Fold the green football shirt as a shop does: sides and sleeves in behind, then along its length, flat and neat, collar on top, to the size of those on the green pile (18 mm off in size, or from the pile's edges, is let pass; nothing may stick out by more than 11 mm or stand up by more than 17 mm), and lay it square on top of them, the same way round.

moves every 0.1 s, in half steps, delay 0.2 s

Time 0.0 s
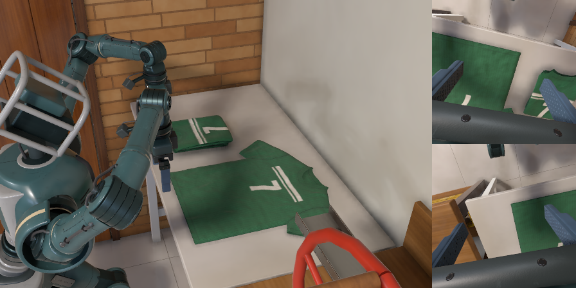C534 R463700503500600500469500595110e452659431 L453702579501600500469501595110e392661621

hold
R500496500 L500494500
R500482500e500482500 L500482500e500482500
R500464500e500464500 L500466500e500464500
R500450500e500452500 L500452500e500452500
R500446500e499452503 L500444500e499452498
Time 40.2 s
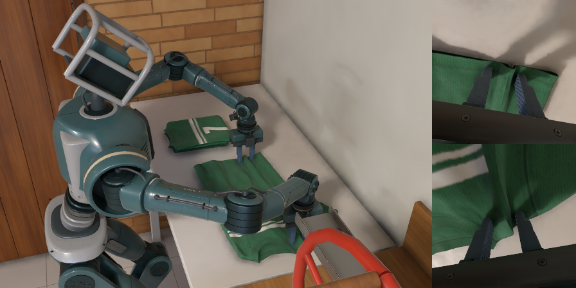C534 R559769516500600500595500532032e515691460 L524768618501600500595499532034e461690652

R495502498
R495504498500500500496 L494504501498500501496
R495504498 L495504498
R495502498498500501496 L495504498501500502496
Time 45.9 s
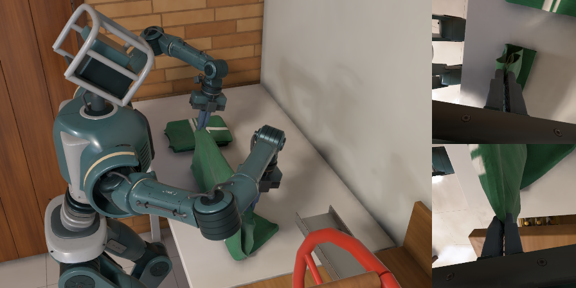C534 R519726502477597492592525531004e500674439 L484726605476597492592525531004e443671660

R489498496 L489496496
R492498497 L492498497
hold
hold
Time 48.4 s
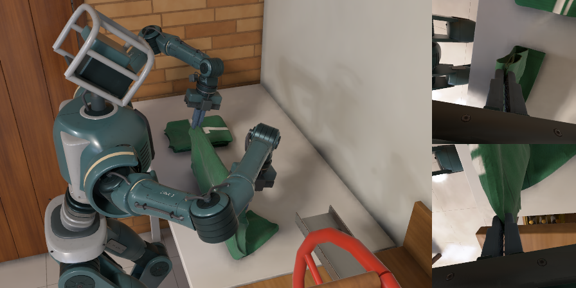C534 R515723501475596491591527531004e498674437 L480724603475596492591527531004e441670661

R492488497 L493488499
R493488499499500503500 L493488499499500503500
R492488497 L495488498
R495492498 L497492497
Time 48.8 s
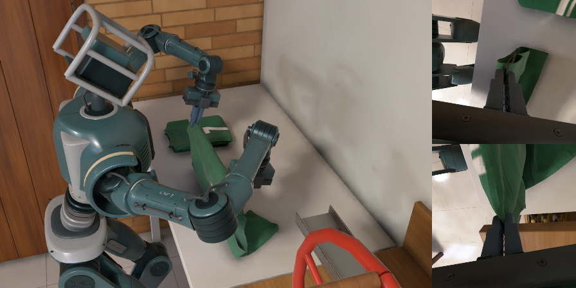C534 R513721500473596491591528530004e498673437 L478721603473596491591528531004e440669661

R497494499 L497494497
hold
L498498501
hold
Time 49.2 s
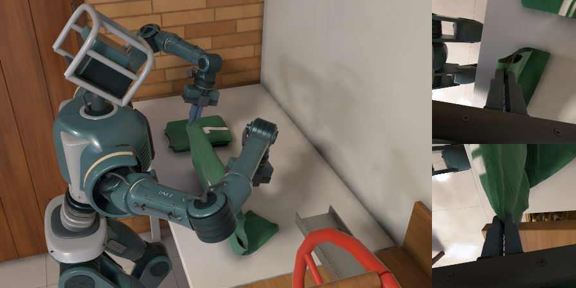C534 R512720500473596491591528530004e498673437 L478720602473596491591529531004e440669661

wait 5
R500502500499500503500 L500504500
R500506500 L502506499499500503500
R503510501499500503500 L503510501
R504514500499500503500 L503514503500500504500
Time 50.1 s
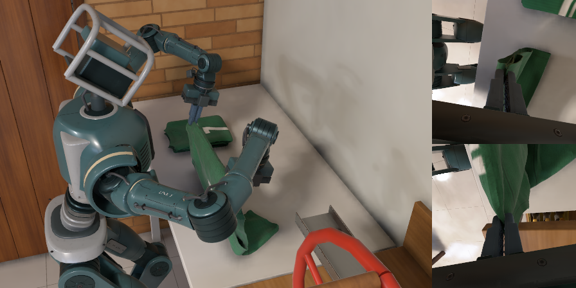C534 R512720500472596491591529530004e498673437 L478720602473596491591529531004e440669661

R507518501498500505500 L505518502500500504500
R508520503498500505500 L508520503498500505500e509504496
R511522504498500505500 L511522504496500506500
R512522503499500507500 L513522505497500508500
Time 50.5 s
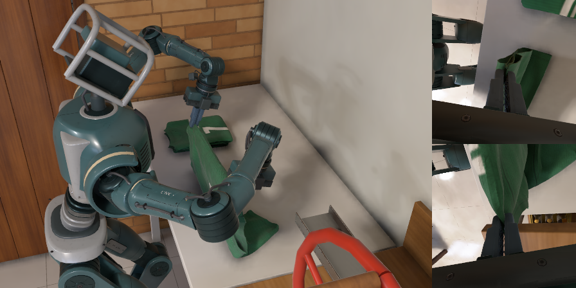C534 R513723501469595490590532530004e499674438 L479723603470595490590532530004e442670661

R518522505497500508500 L517522504499500507500
R520522506497500508500 L520520506499500507500
R523520508497500508500 L523520508497500508500
R523518508497500508500 L523518508497500508500
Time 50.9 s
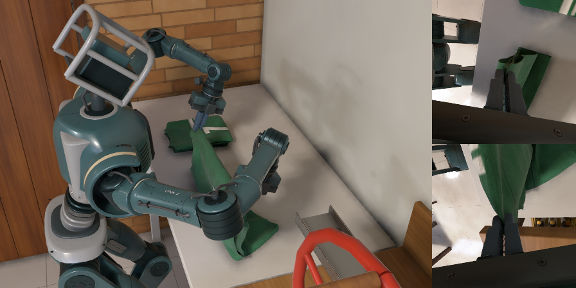C534 R516728502465593488588537529004e502676441 L482728604465593488588537530004e444672660

R523518508497500508500 L523518508497500508500
R522518506499500507500e514498522 L521518508499500507500
R520520506499500507500e514500522 L520520506499500507500
R520520506498500505500 L520520506498500505500
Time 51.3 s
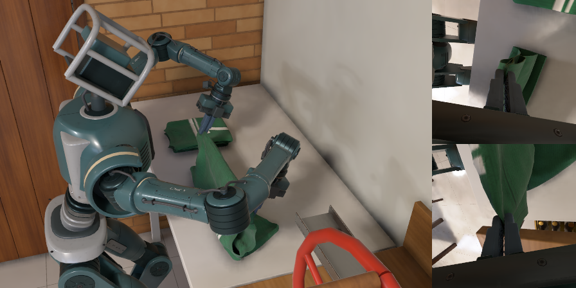C534 R521731503459590486586543528004e506677446 L486731605459590486585543529004e449675658

R520520506498500505500 L520520506498500505500
R520520506498500505500 L521520508498500505500
R520522506498500505500 L520522506498500505500
R520522506498500505500 L520522506498500505500
